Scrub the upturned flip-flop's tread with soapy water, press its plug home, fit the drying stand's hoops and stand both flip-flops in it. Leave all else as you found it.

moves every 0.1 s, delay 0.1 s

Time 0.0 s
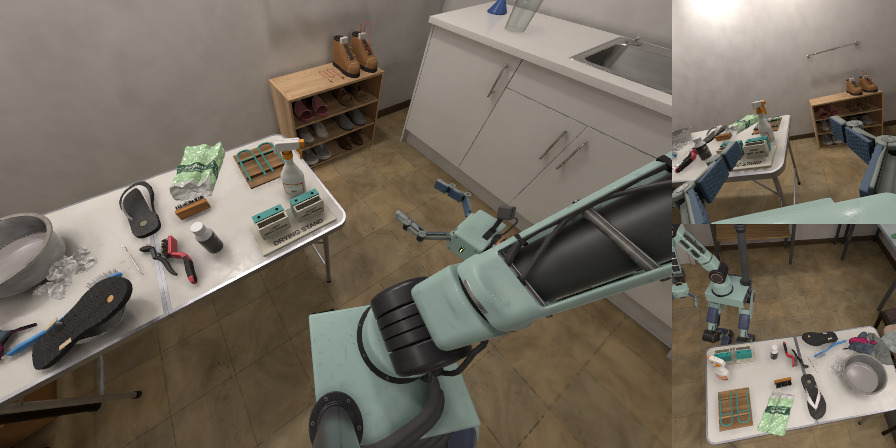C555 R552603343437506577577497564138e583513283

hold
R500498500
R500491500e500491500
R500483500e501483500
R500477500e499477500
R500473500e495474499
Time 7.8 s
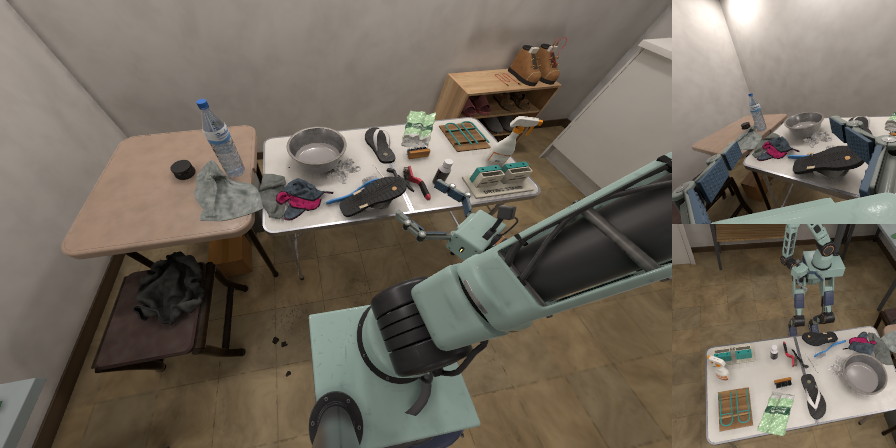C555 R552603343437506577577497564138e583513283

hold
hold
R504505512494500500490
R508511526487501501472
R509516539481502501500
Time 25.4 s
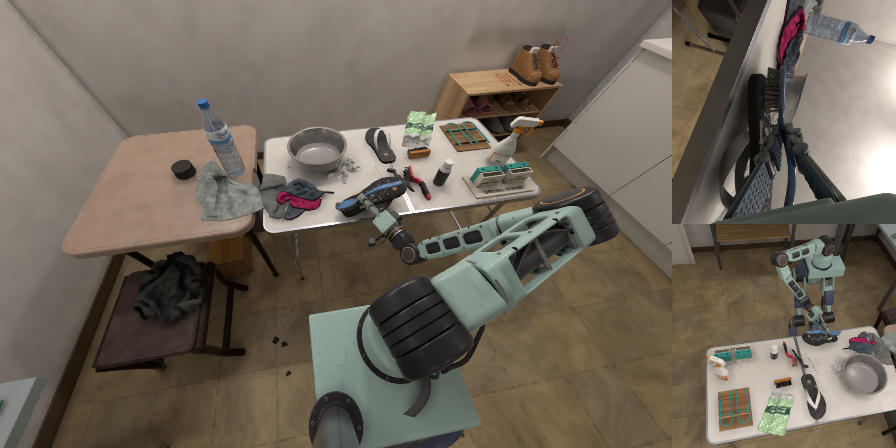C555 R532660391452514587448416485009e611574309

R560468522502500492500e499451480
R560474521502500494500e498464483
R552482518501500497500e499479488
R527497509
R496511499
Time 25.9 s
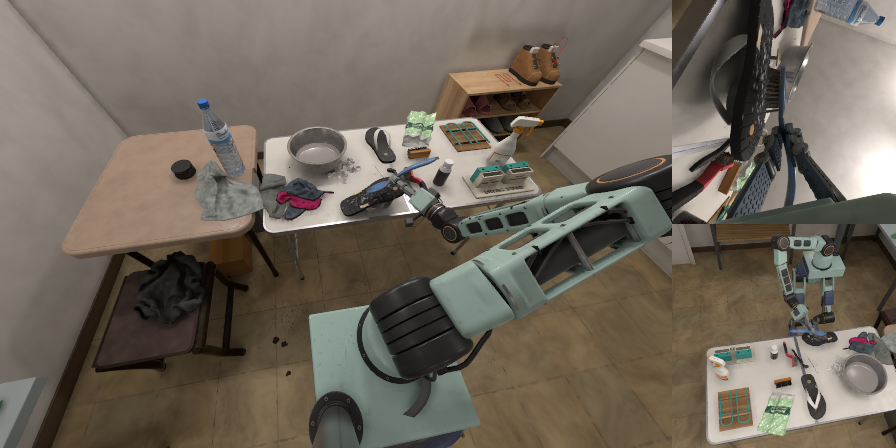C555 R561647402452517586440422482009e610558302

R470518490
R455520484500501503500
R449525482498500506500
R448526482497499509500
R449524482498499506500
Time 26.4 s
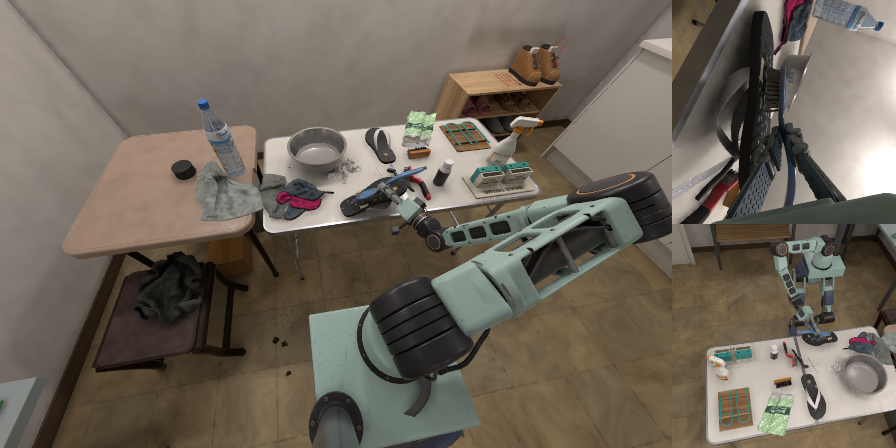C555 R542657395452514587446418483009e612575308

R456518484
R489500497499500498500
R528480511500500496500
R552468520501499494500
R560468521502499493500
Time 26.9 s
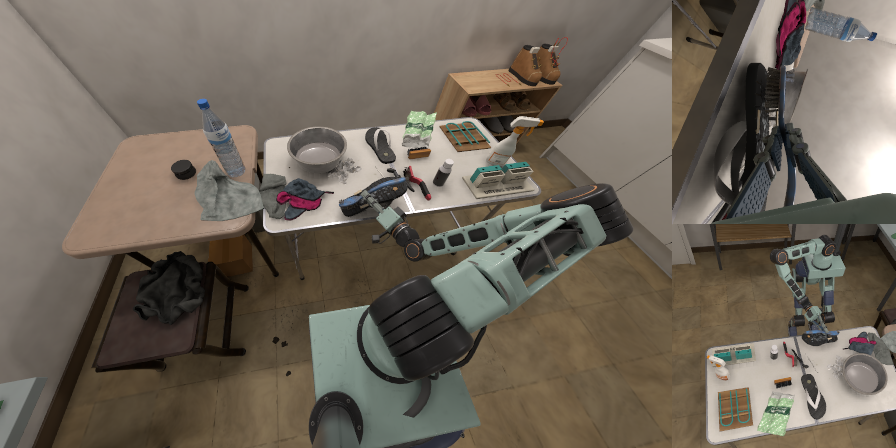C555 R537657394452515586446417484009e611569307

R560474521502500494500e498462483
R552483518501501496500e499479487
R527496509
R497510499
R470518490500501501500
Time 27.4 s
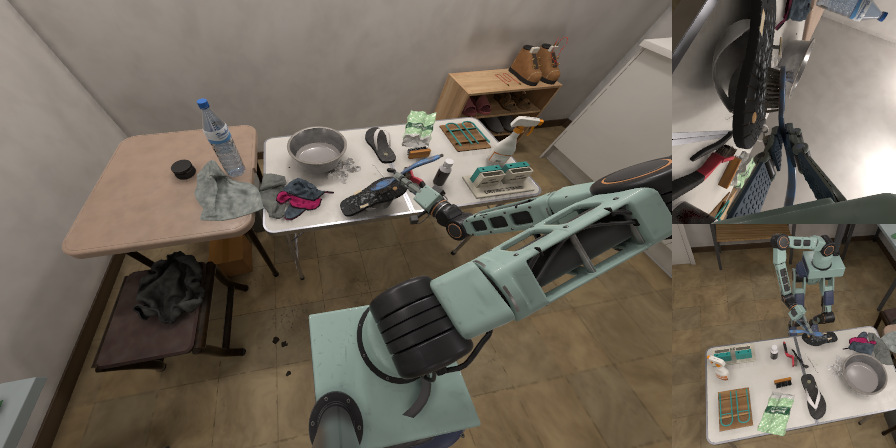C555 R560648402453517586439422482009e610560303

R455520485500500503500
R448525482498500506500
R450526482497499509500
R448524481498499506500
R456518484
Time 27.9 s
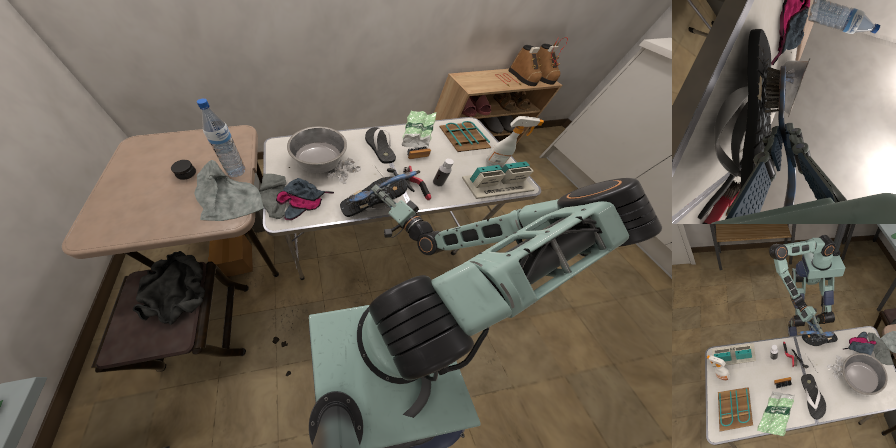C555 R536659394451513586449416483009e611579309

R490500494499500498500
R530480507500499497500
R554468516501499494500e503448479
R561468520502500492500e500450479
R559474520502500494500e497464485
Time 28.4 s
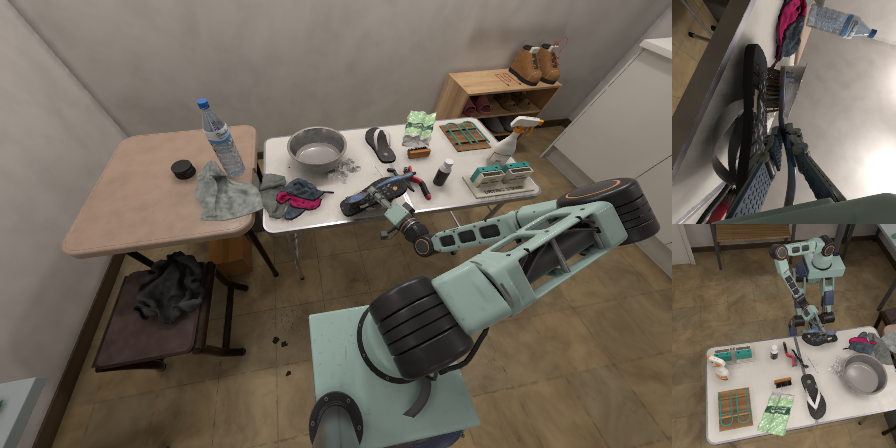C555 R544653395452516586443419483009e611564303

R551482518e498478489
R527497510e500495497
R498510500e503510502
R470518490e505521504
R455521484500501502500
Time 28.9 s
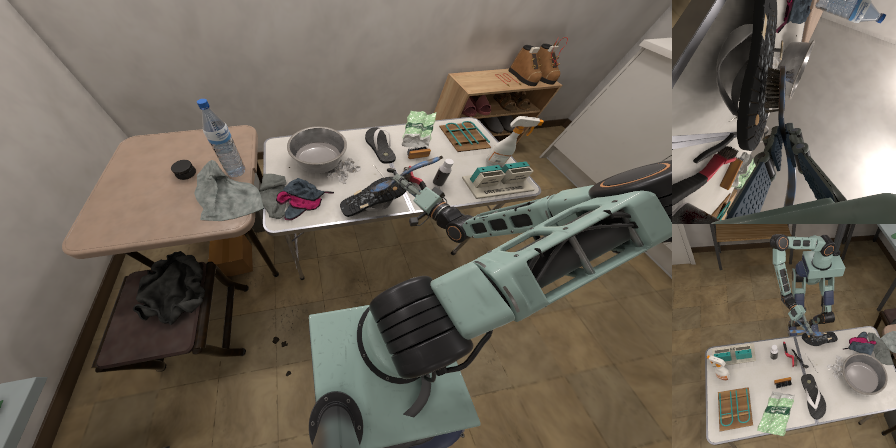C555 R558650400453516587440422482009e612563302

R450524482498500506500
R449526482497499509500
R448524482498499506500
R452520483
R469513489
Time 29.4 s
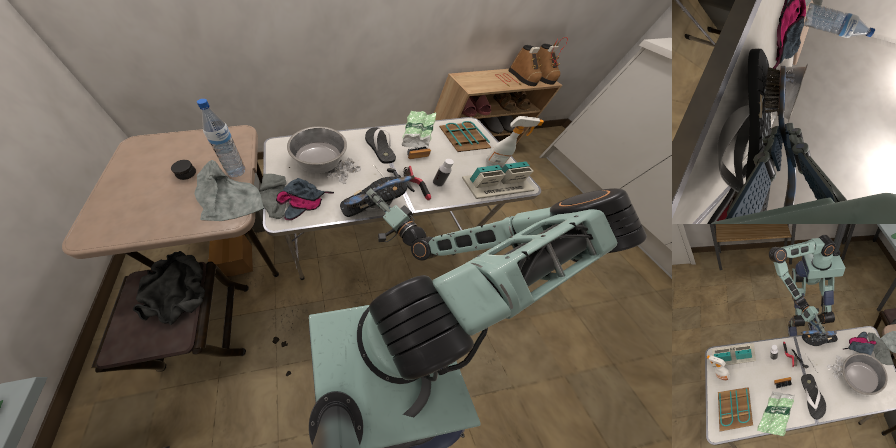C555 R531661391451513586449415484009e612583309

R490506496
R500502499
hold
R504500501
R521489508499500498500
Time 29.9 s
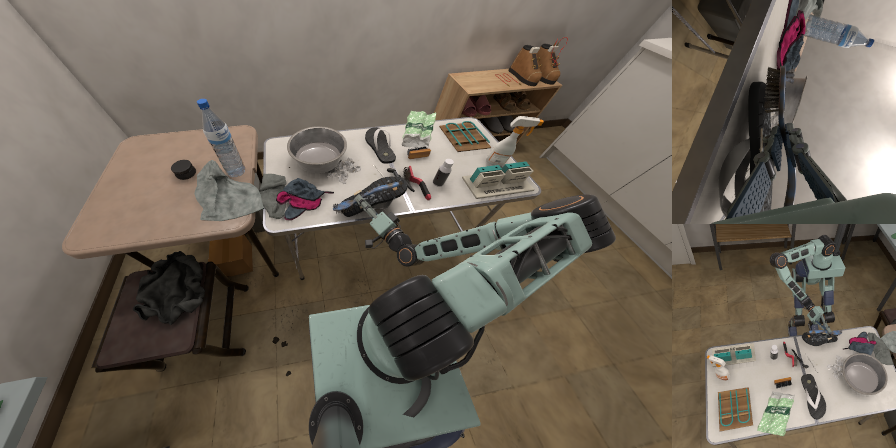C555 R526663389451513586449416484009e611585310

R541476516500500496500
R554468521501500494500
R560469522502500493500
R560474521502500494500e499464482
R554482518
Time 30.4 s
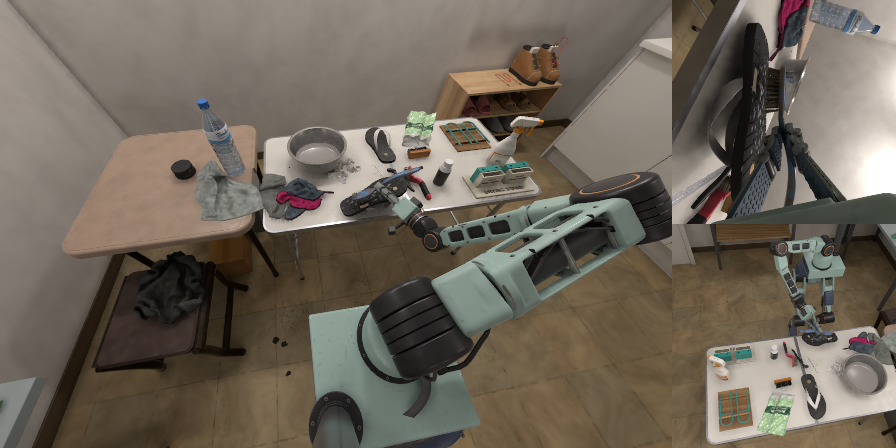C555 R547652397452516586443420483009e611565304

R526497509501501499500
R498510499
R470517490
R454521485499501502500
R449525483498500506500
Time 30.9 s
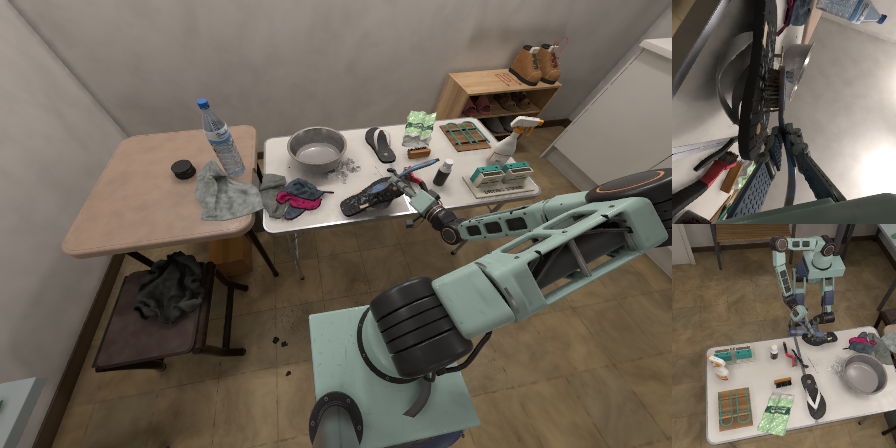C555 R553652399453516587441421482009e612566303

R450527482497499509500
R448525481498499506500
R451521482
R468514488
hold
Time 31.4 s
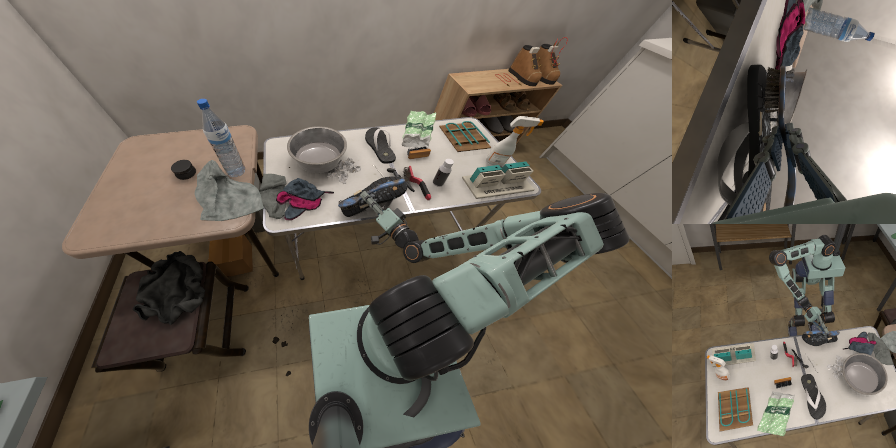C555 R527663390451513587449415484009e611586310

hold
R499503499
R499501499
R498492499
R497480501
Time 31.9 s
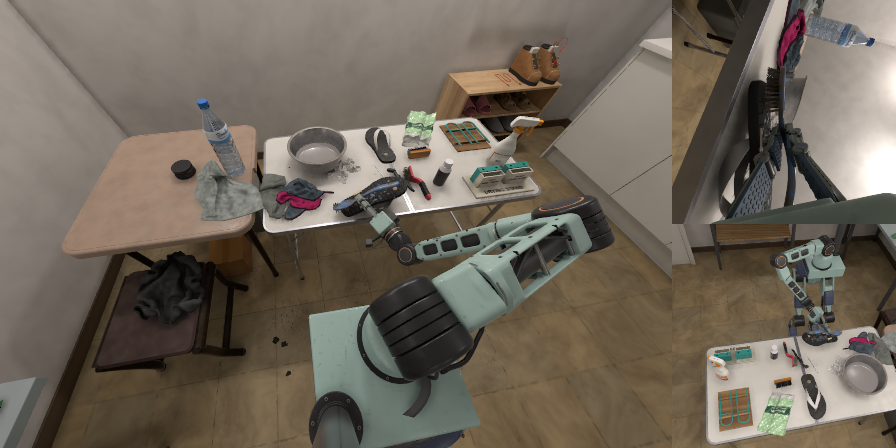C555 R526663389451513586449416484009e611584310

R492469511499502499500
R487465522498505498500
R482466531497508497500
R479468538497510496500
R478471542496511496500
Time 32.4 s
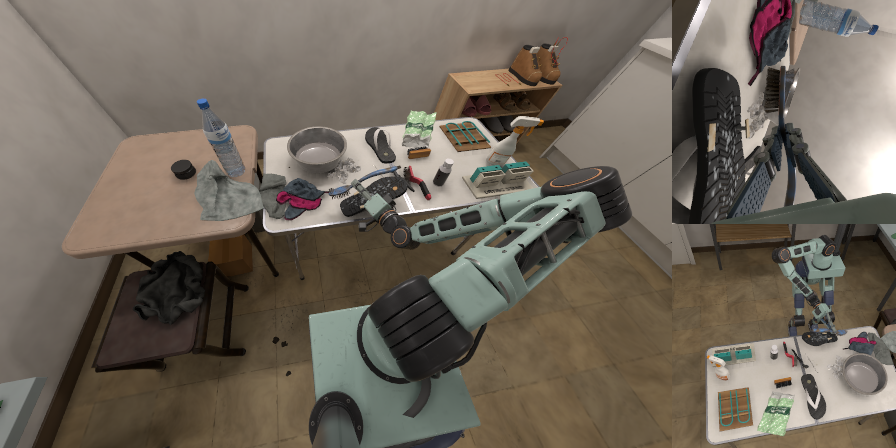C555 R519646400459519589445417492009e603568319

R479473544496512496500
R482477546495514497500
R484480549494517498500
R486486551492518499500
R487493552491519500500e450491529
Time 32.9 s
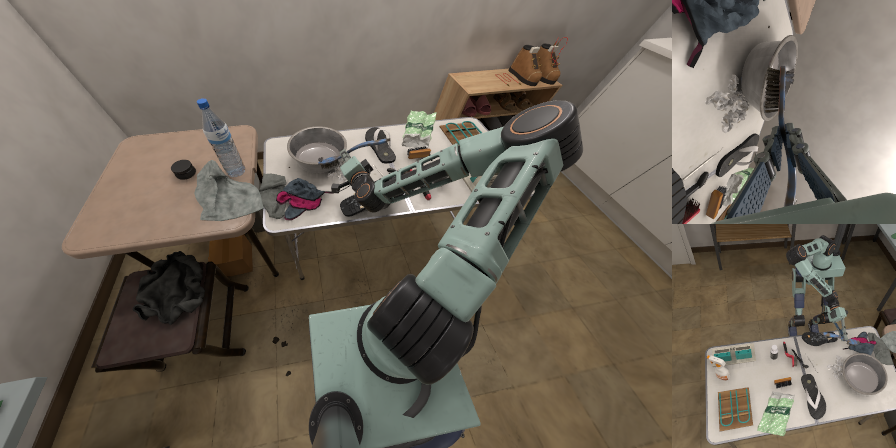C555 R508634425484530594441421515009e578553337

R488500553490519502500e453502527
R488505554490519504500e453509526
R486508553489517505500e454515524
R483510552488515506500e453520522
R480509550489513506500e452525519
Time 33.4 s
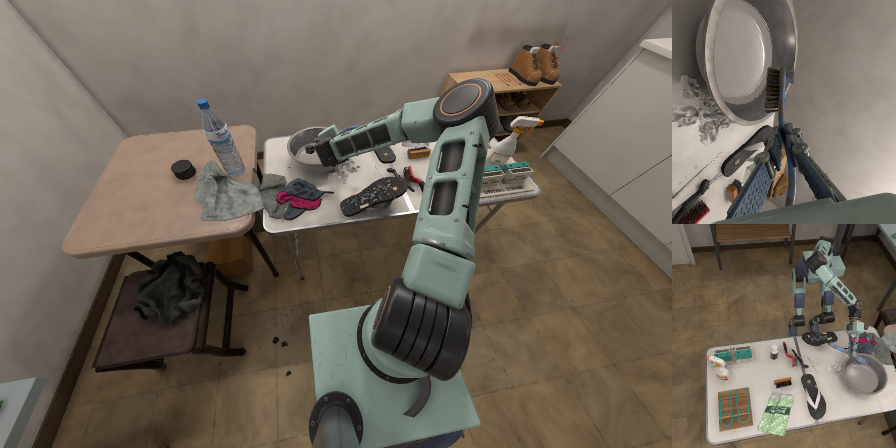C555 R500635453512549587456424549009e552559351

R479509545490510506500e453529516
R484518533493507505500e462531512
R491530520497503503500e474531509
R498539510499501501500e485530506
R501544504e492530504
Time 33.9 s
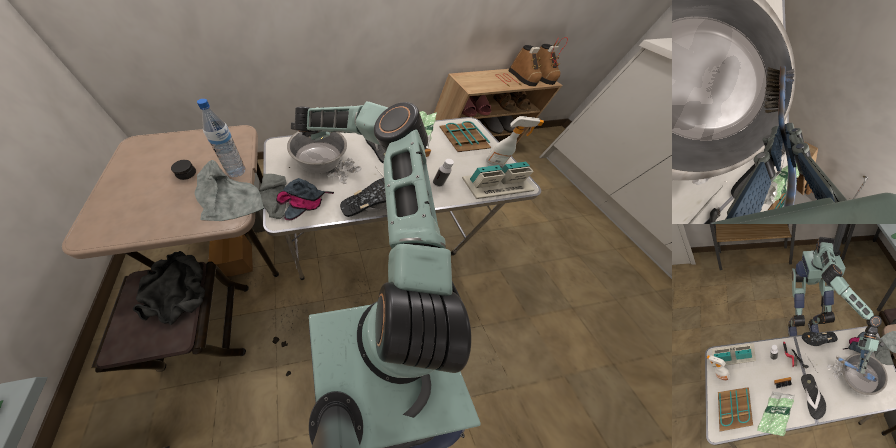C555 R490645471519562576470429564009e534574357

R503541501
R502533500
R501521500
R501510500
R502503500
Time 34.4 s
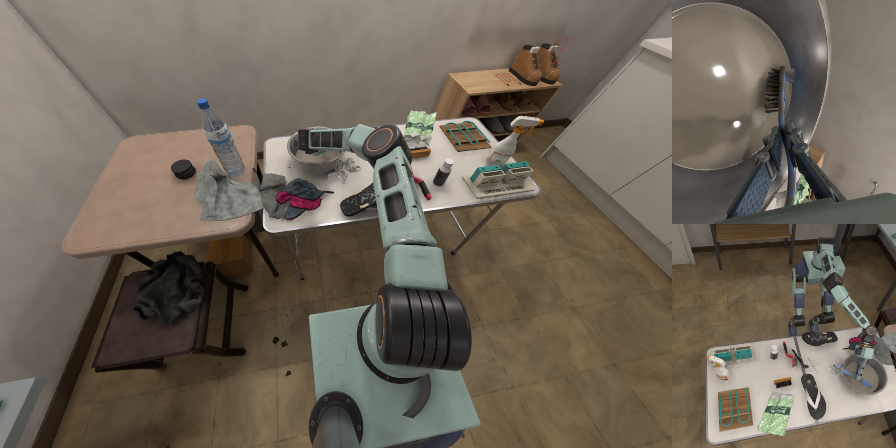C555 R490661471519562576470429564009e532583357

hold
hold
hold
R496500502
R492500503
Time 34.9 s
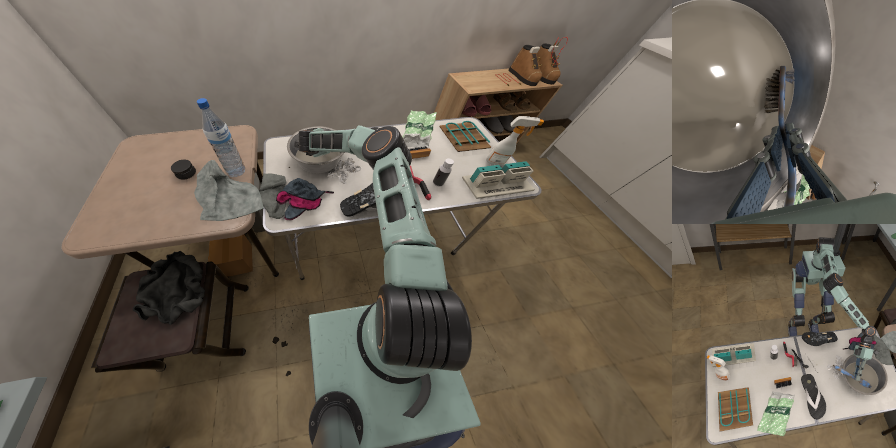C555 R491662471519562576470429564009e531584358

hold
R499498500
R505490499
R507481498
R506468497
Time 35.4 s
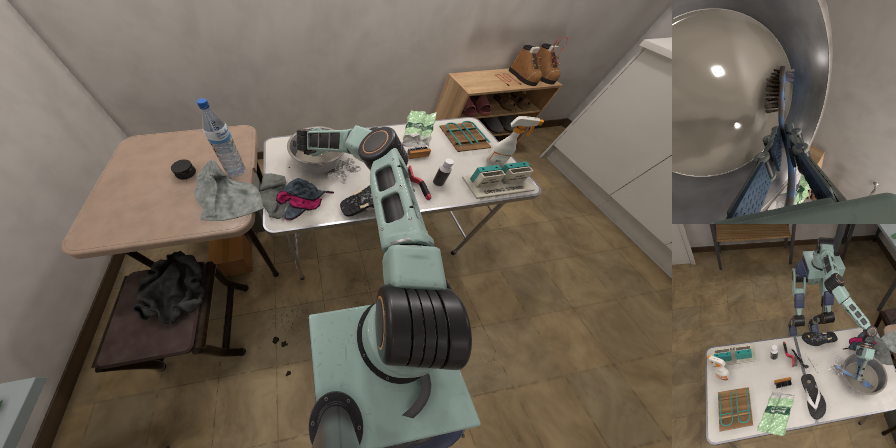C555 R490659471519561577470429564009e532581357

R505458498
R504453498
R506457496500502500500e509476497
R515474484500509500500
R524491471501517500500
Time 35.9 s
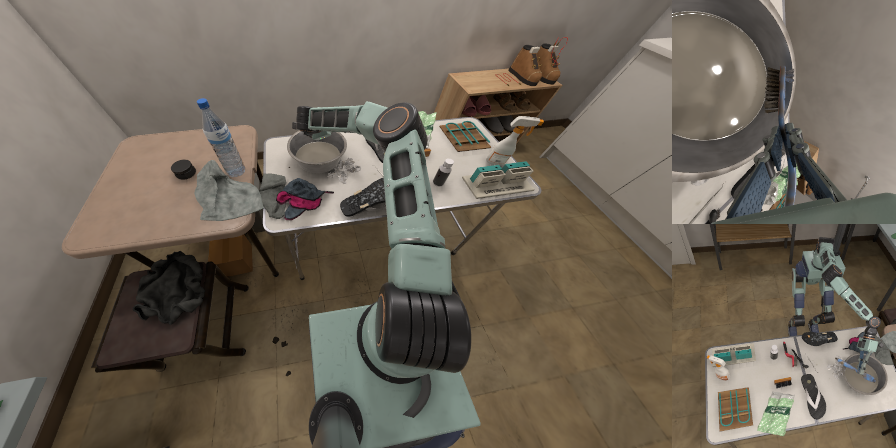C555 R492639470520562576471429565009e537569356

R528500461505523499500
R527501456509525498500
R525501453512522497500e497496499
R524502452514517497500e502498499
R525503453514512498500e508496498
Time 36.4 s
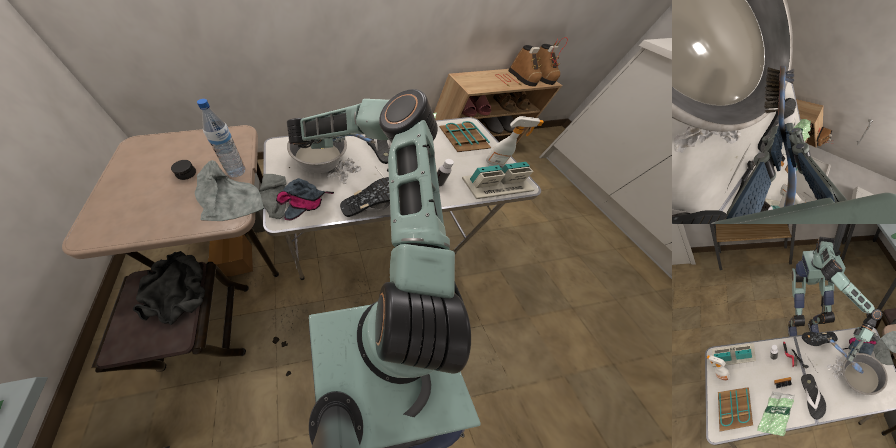C555 R508638447550551570495421561009e539562354

R525504454512509498500e510497498
R525506454511506499500e512498498
R525508454510504500500e513500498
R526508454510503500500e512500498
R525508455509503500500e501493498
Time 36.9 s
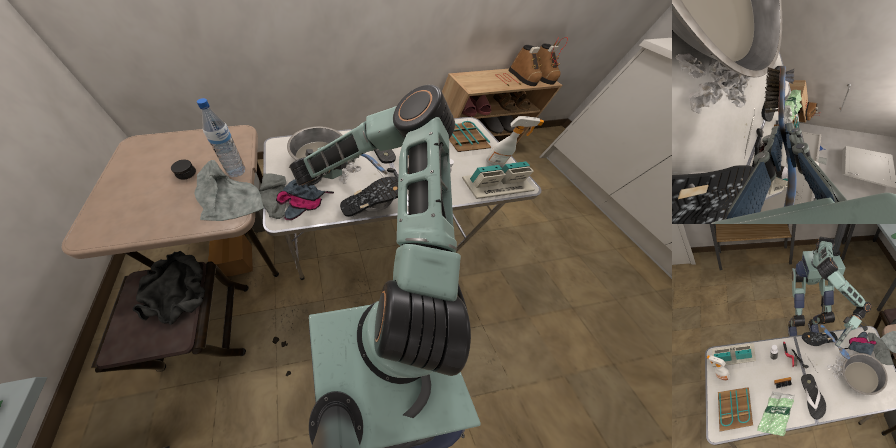C555 R521640422558534574500409542009e547560352

R525509455508502500500e488484497
R525510455507501501500e480482497
R526511456506501501500e476486498
R526511456505501501500e472491499
R526512456505501501500e468498500
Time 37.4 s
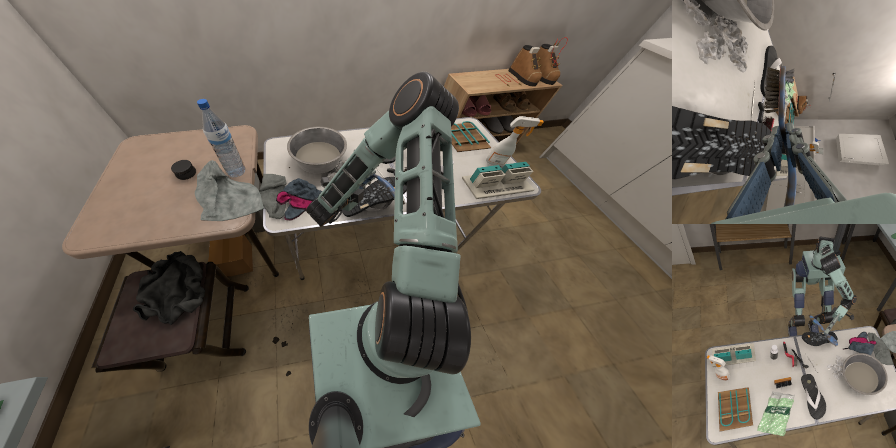C555 R535646398559524577501404529009e537553351

R525512457505501501500e468505502
R520512467504501501500e473511504
R514512477503501500500e477514505
R507511489e482511503
R502508496e487506501
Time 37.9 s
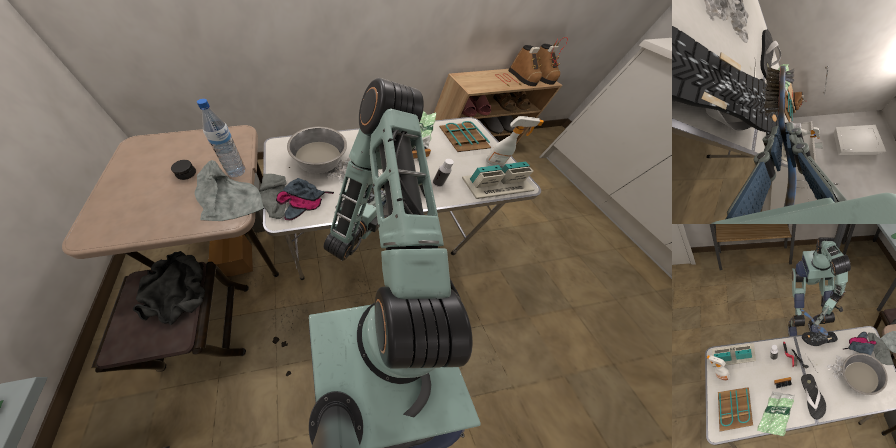C555 R545651381559519579502402522009e526556352

Re493501500
hold
R500501500
hold
hold
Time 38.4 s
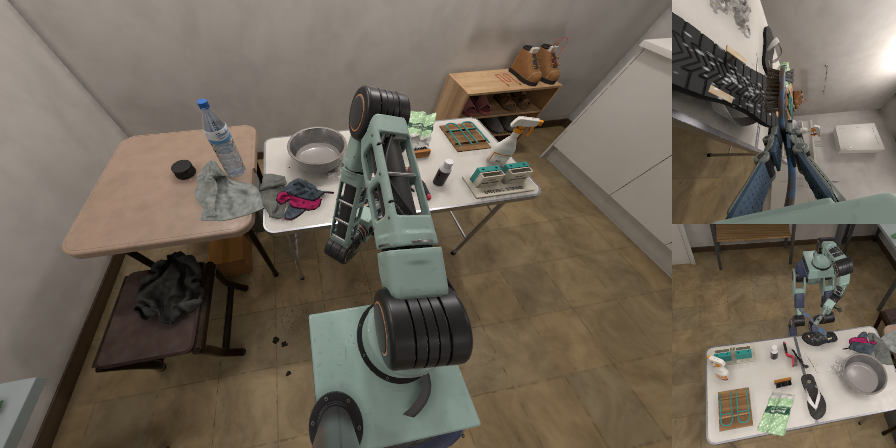C555 R546653380559519578502402522009e522558353

hold
R502506500e496504501
R507512501500501500500e492508502
R527516508e500510503
R548518516e517510505
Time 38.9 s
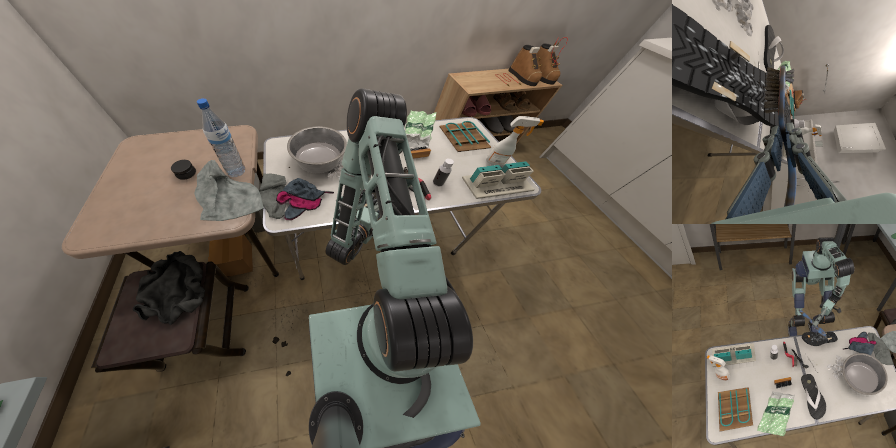C555 R549656381560519578502402522009e521562354

R556521517
R551521515
R531517508
R511509502
hold
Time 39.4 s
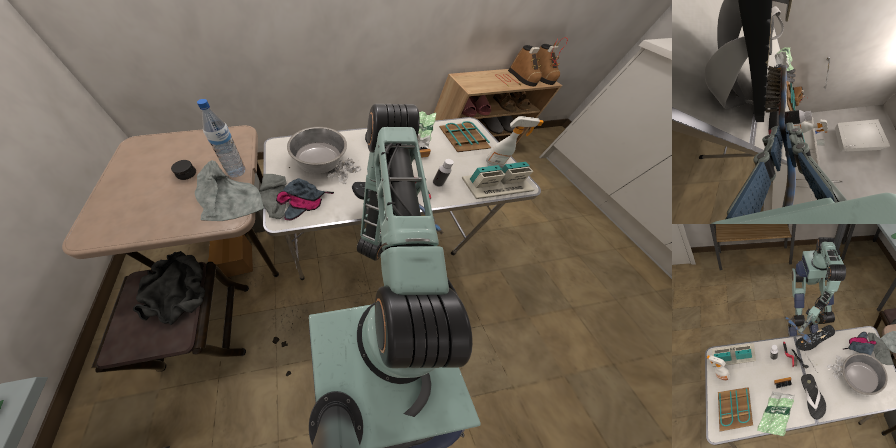C555 R571664388560517578503402519009e531567356

R500504499
R503505500
R519512506
R535519511
R534518510
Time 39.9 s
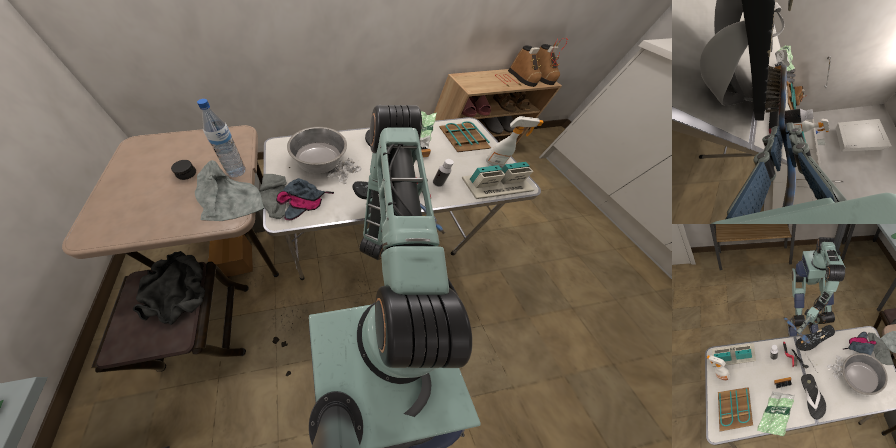C555 R577666390560518578503402520009e535570356

R520509506498500500500
R506488505
R493466505
R471446498
R453443488
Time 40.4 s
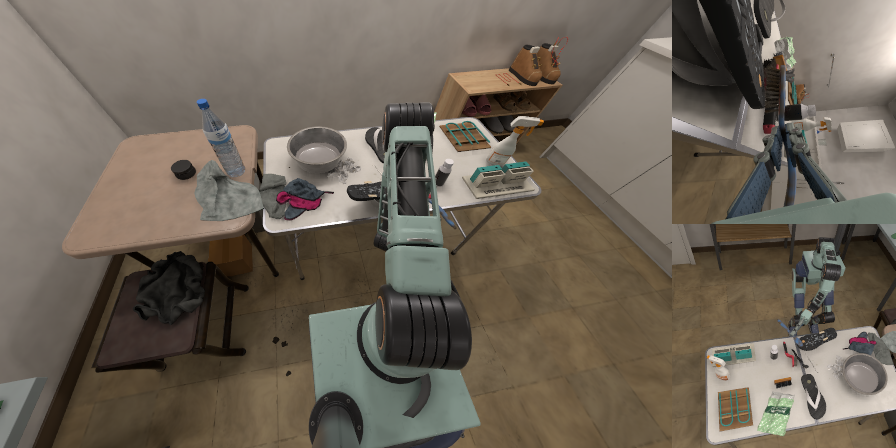C555 R582660393560519577503403522009e535556352

R442465478
R441497473
R443518476
R454526482
R497526498
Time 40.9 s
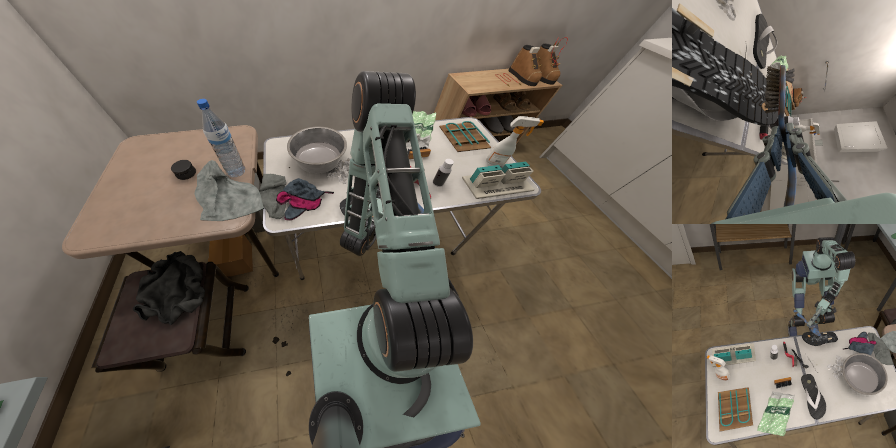C555 R554651383560520577503403522009e520552350

R538523512
R556522517
R554523517
R551526515
R547524514
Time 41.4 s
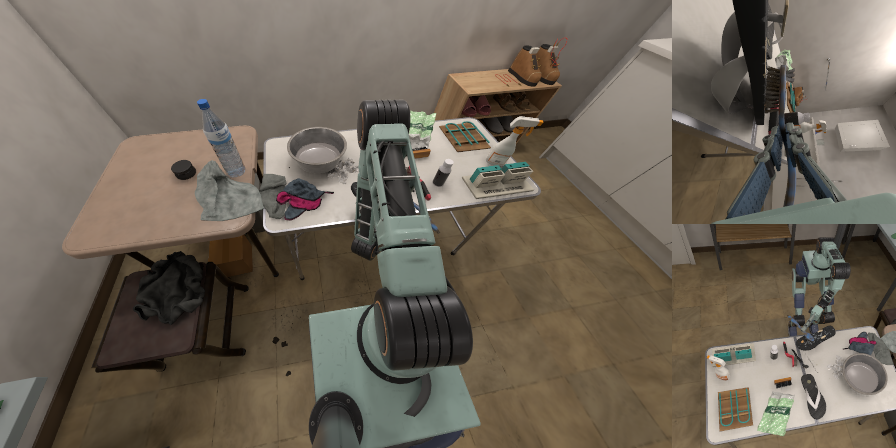C555 R569663388560518578503402520009e527565355

R535519510
R521510506
R507489505
R494466505
R472446498
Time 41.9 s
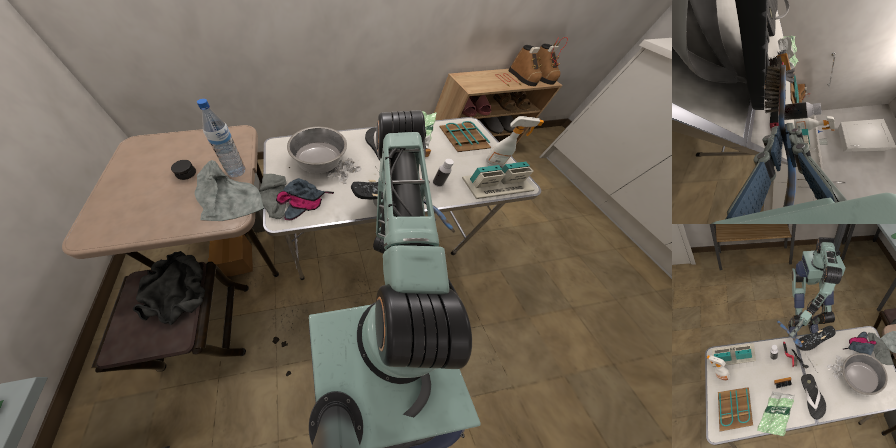C555 R584668393560519578503402521009e535569356

R453442488
R442466478
R442498473
R444518476
R455527483
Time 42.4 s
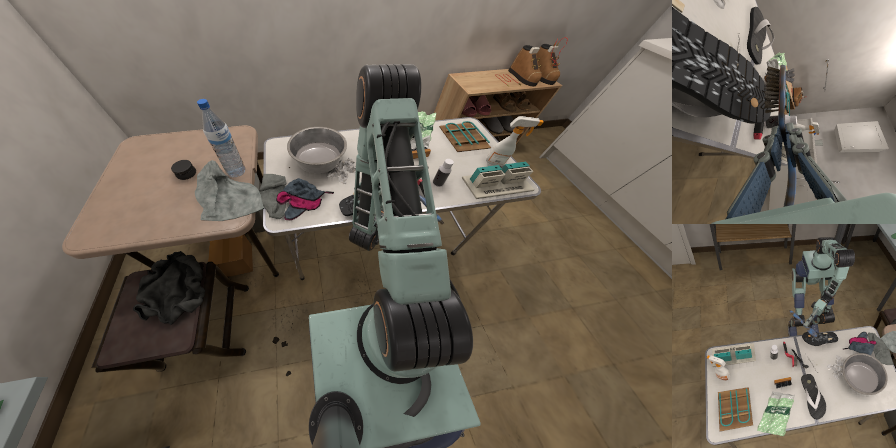C555 R557649384560520578503403522009e517552350

R496526498
R537524512
R557522518
R555523517
R549524515
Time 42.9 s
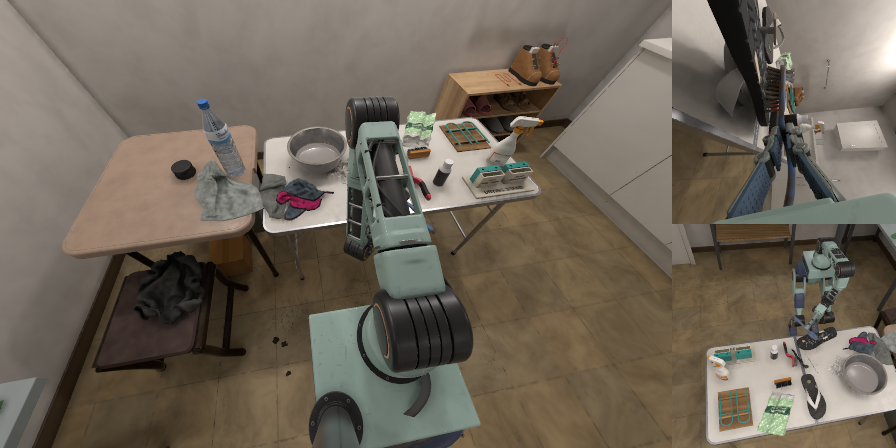C555 R563660386560518578502402521009e521563354

R547523514
R534518510
R521509506
R507488505
R494465505
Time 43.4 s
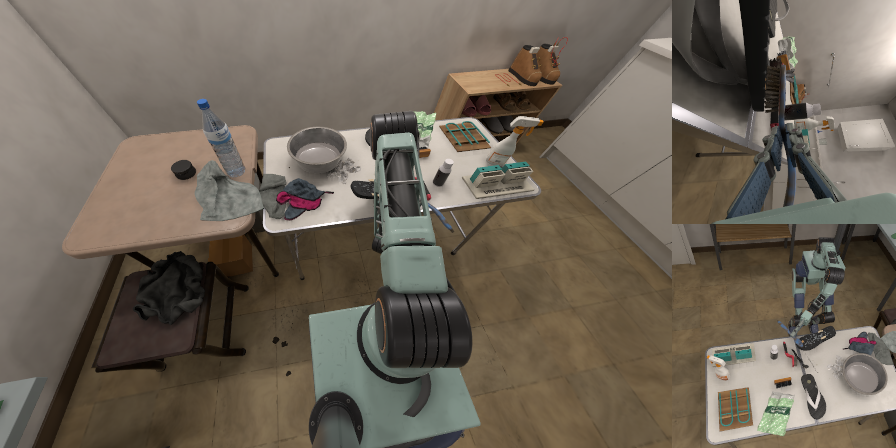C555 R584669393560519577503402522009e533569356

R472447498
R456442489
R460452487
R476470491
R490487496
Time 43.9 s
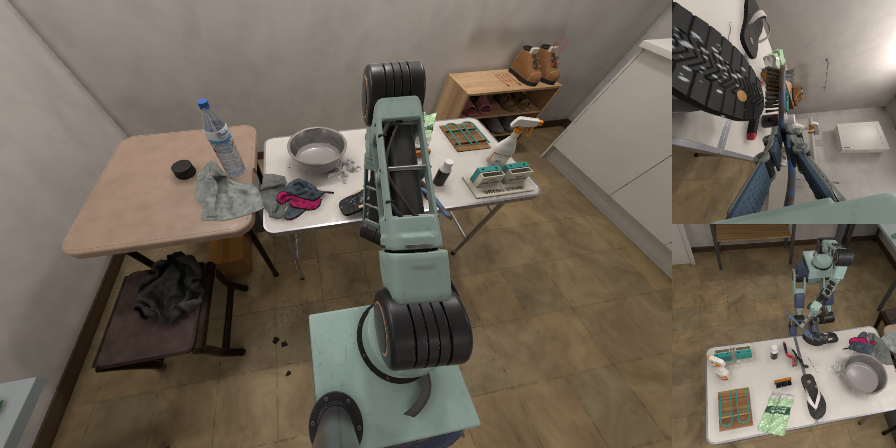C555 R569644389560520577503403522009e523542346

R497496499
hold
hold
hold
R497503499
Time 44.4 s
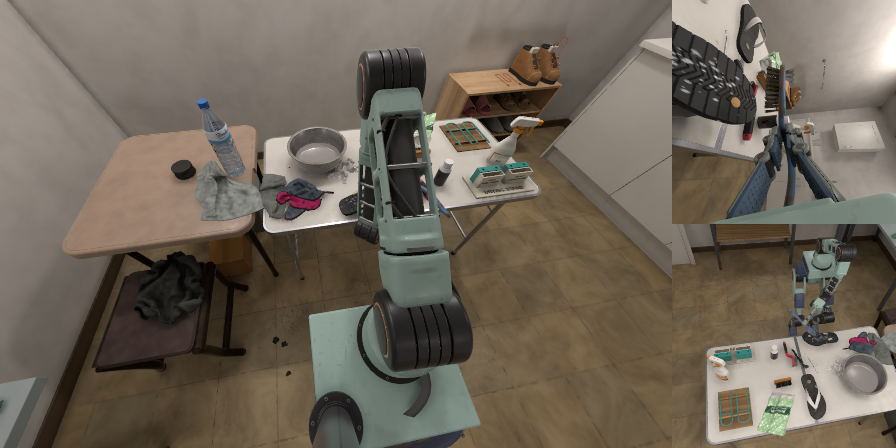C555 R567642389560519578503402522009e523541345

R479515490500503500500
R458527481500505500500
R449531480
R456530486
R496525499
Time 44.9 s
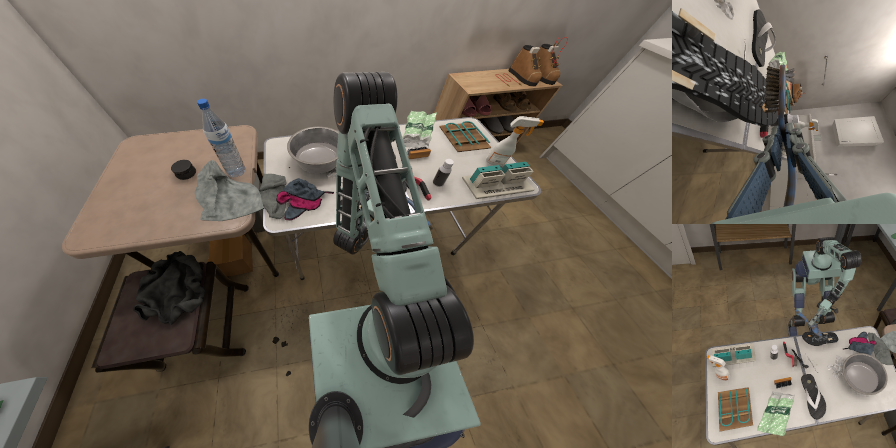C555 R550653381564519575504402522009e509556349

R538522511
R558521515
R557522514
R552525513
R547525512
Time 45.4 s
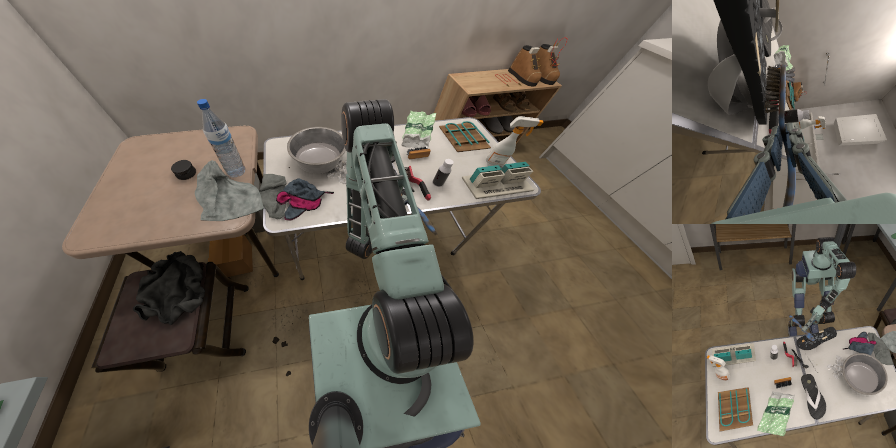C555 R570664388564518575504402520009e522567355

R535519508
R521510505
R507489505
R495466506
R473446499
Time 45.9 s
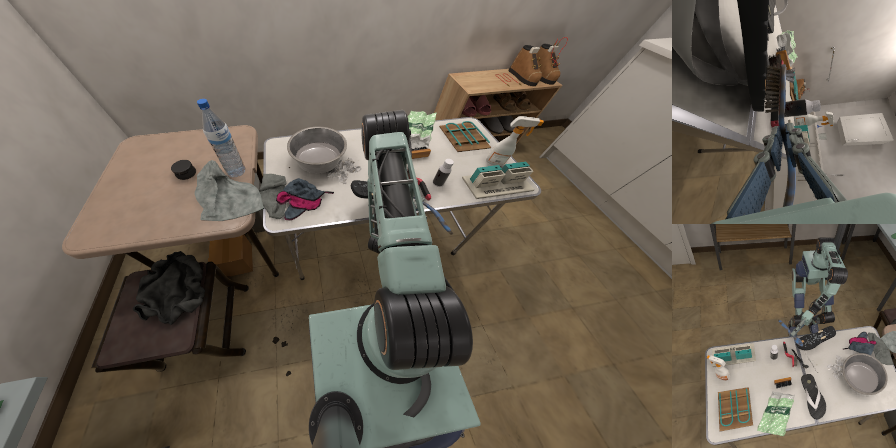C555 R582666392564519575504402522009e527564354

R452442490
R442466480
R441497475
R444517479
R456525486
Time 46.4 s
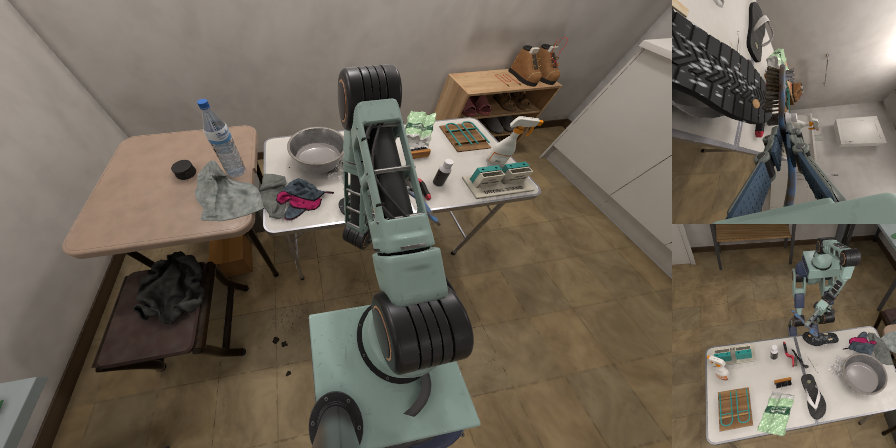C555 R555650383563520575504403522009e510551348

R495526498
R538523510
R558522515
R555522514
R552526513
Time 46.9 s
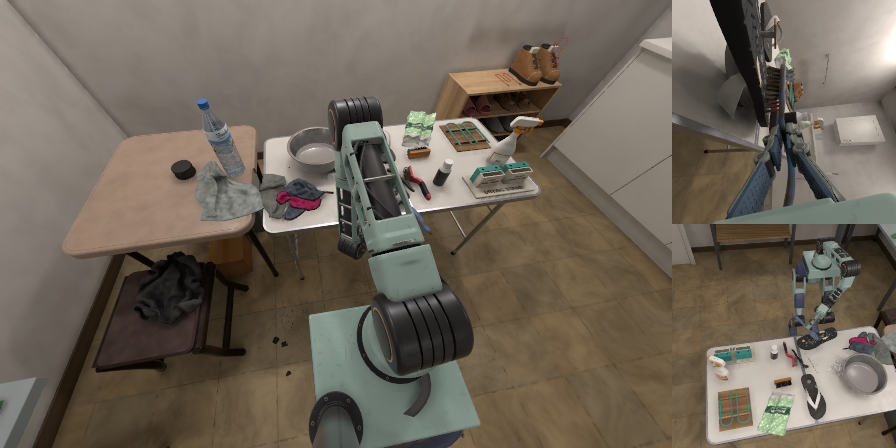C555 R564661386563518575504402520009e516565354

R548525512
R535519508
R521510505
R507489505
R494466505
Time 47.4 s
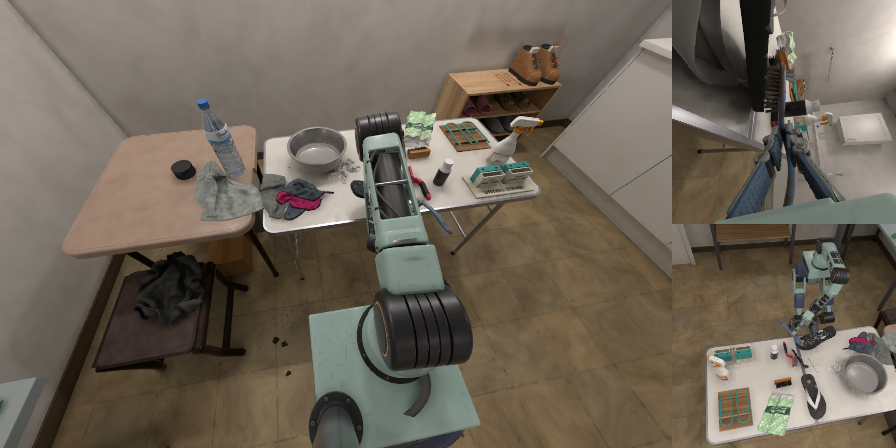C555 R582669391564518575504402520009e525572356

R473446499
R453444490e469440474
R441467481
R439496475
R445518479
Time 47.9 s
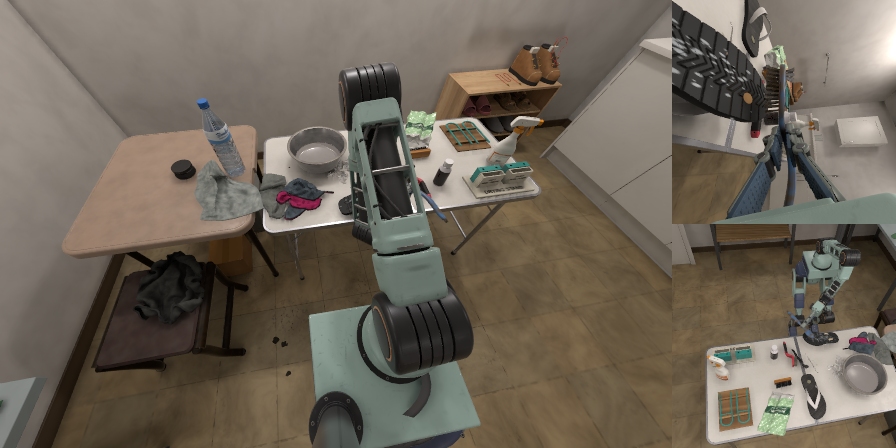C555 R562647386563520575504403522009e510547346

R455526485
R496526498
R538523510
R557522516
R557523515
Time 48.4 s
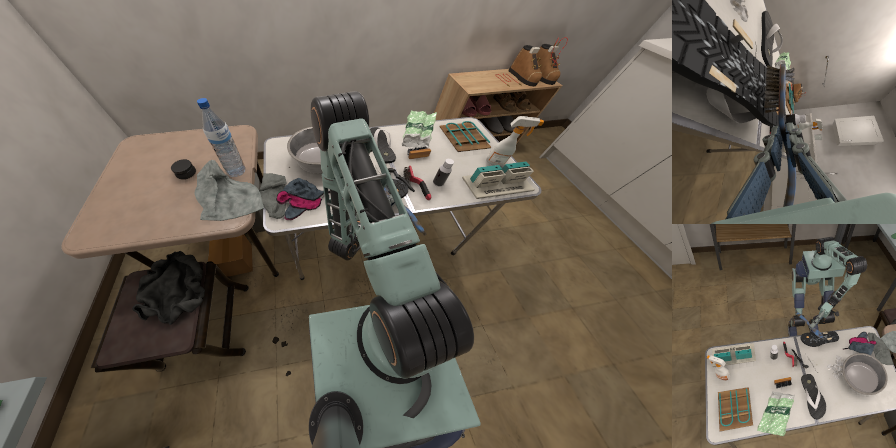C555 R558659384564518575504402521009e509562351

R551525513
R548525512
R536520508
R520510505
R506488505
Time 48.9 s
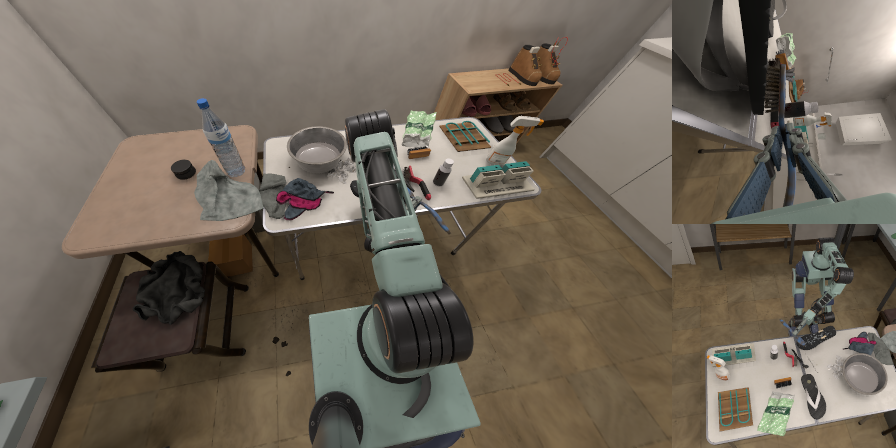C555 R581669390564518575504402520009e520572356

R495466505
R473447499
R455441492
R460452490
R476470492
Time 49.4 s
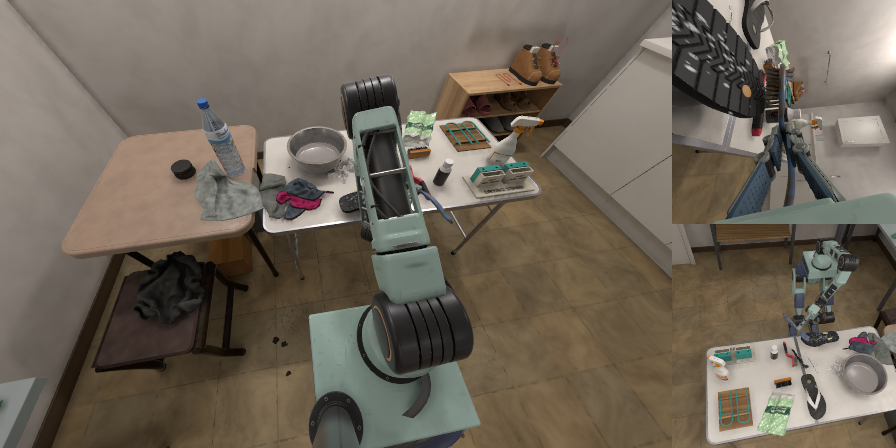C555 R570647390563520575504403522009e514544345

R490486496
R497496499
hold
hold
hold
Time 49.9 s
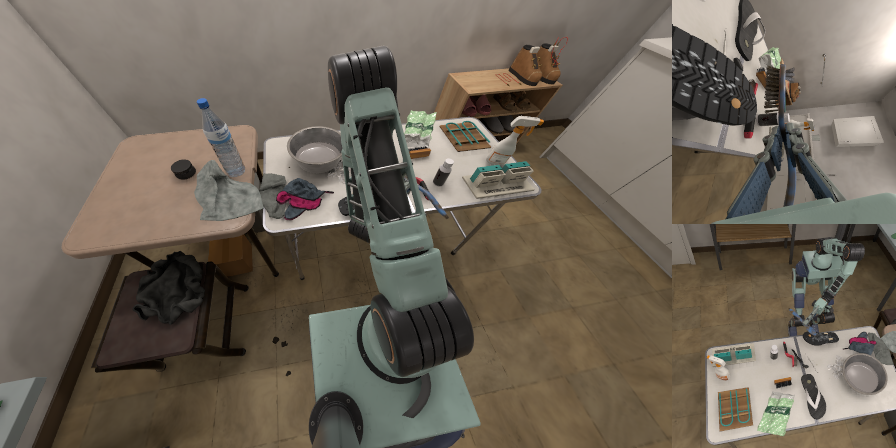C555 R565641388564519575504402522009e512541343

R480515490500501500500
R460529480
R450532480
R457529486
R496525499
